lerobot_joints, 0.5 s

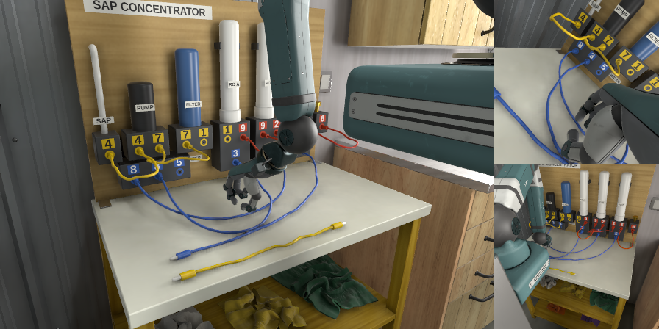R joints -17 63 127 -53 7, 463 146 68, 7 10 -99, 98 20 9, 7, tips 18 31 106, 18 63 108, 6 43 74. Torso joints 877. Camera -136 478 404, 82 -48 -32, -51 -86 1
{"j1.pos": -17.3, "j2.pos": 63.5, "j3.pos": 126.9, "j4.pos": -53.0, "j5.pos": 7.4, "grip.pos": 8, "thumb_x.pos": 17.8, "thumb_y.pos": 30.8, "thumb_z.pos": 106.4, "index_x.pos": 18.0, "index_y.pos": 63.0, "index_z.pos": 107.6, "middle_x.pos": 6.2, "middle_y.pos": 43.1, "middle_z.pos": 73.8, "t1.pos": 876.8}

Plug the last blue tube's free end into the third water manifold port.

{"j1.pos": -26.4, "j2.pos": 69.2, "j3.pos": 123.3, "j4.pos": -58.4, "j5.pos": 34.1, "grip.pos": 8, "thumb_x.pos": 17.7, "thumb_y.pos": 30.7, "thumb_z.pos": 106.4, "index_x.pos": 18.0, "index_y.pos": 63.4, "index_z.pos": 107.7, "middle_x.pos": 6.7, "middle_y.pos": 43.5, "middle_z.pos": 73.7, "t1.pos": 876.8}
